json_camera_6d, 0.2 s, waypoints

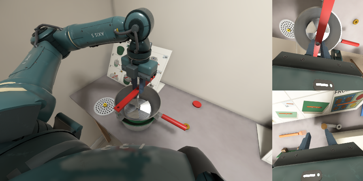R 675 356 193, 8 61 79, 83 39 -39, 48. L 8 -9 381, -1 72 70, 80 42 -43, 21. Base. Camera 477, 0 -71 -70
{"right": {"position": [0.675, 0.356, 0.193], "rotation": [0.546, -0.686, 0.482, 0.834, 0.390, -0.390], "gripper": 0.048}, "left": {"position": [0.008, -0.009, 0.381], "rotation": [0.598, -0.556, 0.578, 0.802, 0.420, -0.425], "gripper": 0.021}, "base": [0.000, 0.000, 0.000]}

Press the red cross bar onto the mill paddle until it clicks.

{"right": {"position": [0.703, 0.374, 0.189], "rotation": [0.579, -0.672, 0.462, 0.810, 0.410, -0.419], "gripper": 0.048}, "left": {"position": [0.008, -0.009, 0.381], "rotation": [0.598, -0.556, 0.578, 0.802, 0.421, -0.425], "gripper": 0.000}, "base": [0.000, 0.000, 0.000]}
